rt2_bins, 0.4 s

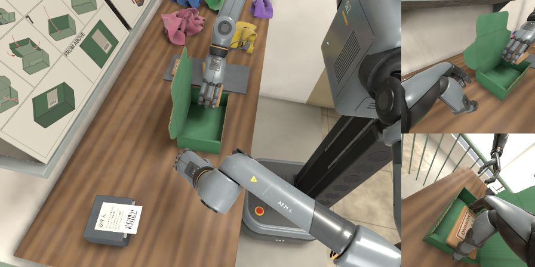R 441 -72 113, 11 1 -99, 10 99 2, 96, tips 17 -15 121, 29 106 123, 6 105 125, -18 104 121. L 453 227 138, -19 -47 -86, -91 41 -3, 47, tips 17 -15 124, 26 -79 125, 6 -78 124, -15 -79 121. Base. Camera 424 581 808, 5 -56 -83, -99 -11 2

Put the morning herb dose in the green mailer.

0 134 166 127 128 128 129 18 128 128 128 128 128 128 128 128 128 128 128 128 128 128 128 128 128 128 130 128 128 128 128 128 128 128 128 128 128 128 128 128 128 128
